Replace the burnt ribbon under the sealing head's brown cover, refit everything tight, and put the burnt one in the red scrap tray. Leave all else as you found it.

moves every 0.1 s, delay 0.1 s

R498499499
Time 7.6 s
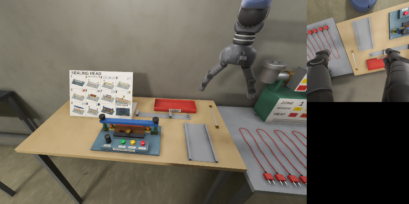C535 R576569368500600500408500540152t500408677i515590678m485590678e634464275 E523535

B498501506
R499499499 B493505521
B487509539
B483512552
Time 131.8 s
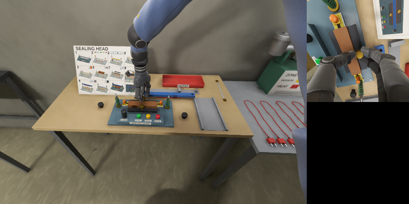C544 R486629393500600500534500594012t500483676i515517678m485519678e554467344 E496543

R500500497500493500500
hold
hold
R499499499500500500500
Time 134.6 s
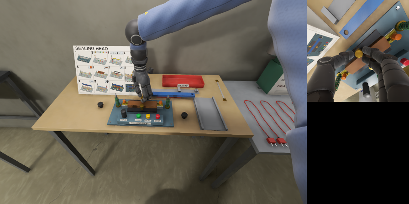C544 R486629394500600500557500418023t500478676i515522678m485523678e580497361 E496543

R500499500500548499500t500499501
R500499499500546499500e501508503
R500499498500547500500e503507502
R500498499500550500500
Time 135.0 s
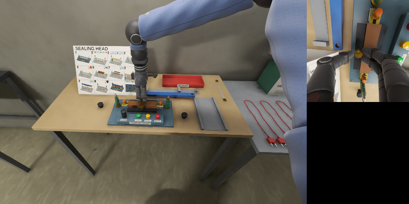C544 R486629394500600500490500400024t500476677i515523678m485523678e582502363 E496543

R501499499500551500500e507516505
R501500499500551500500
R500499498500551500500
R500498497500550500500e504516505
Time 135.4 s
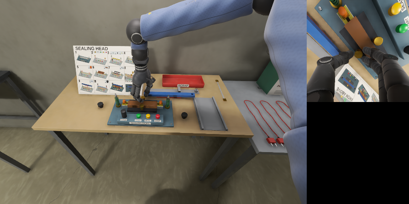C544 R487629394500600500426500433024t500476677i515523678m485523678e585507364 E496543

R500499497499550500500
R499498498500550500500e503514504
R500500498500549499500
R499499498500549500500e502512503
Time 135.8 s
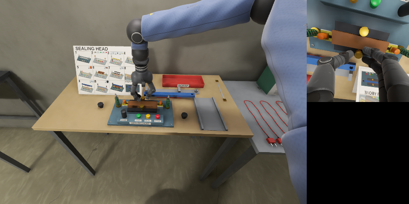C544 R487629394500600500400500500024t500476677i515523678m485523678e587514366 E496543

R499499497500549500500
R498498497500549500500
R498499498500548500500e500511503
R498499499500542500500e497490498
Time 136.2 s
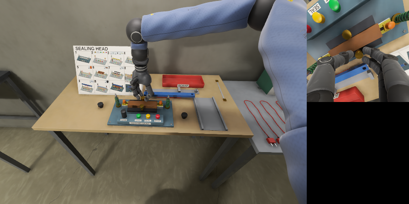C544 R487629393500600500424500565024t500476677i515523678m485523678e588519367 E496543

R498499498500534500500e492472493
R498498498500524500500e492472493
R499499498500515500500
R500499499500507500500
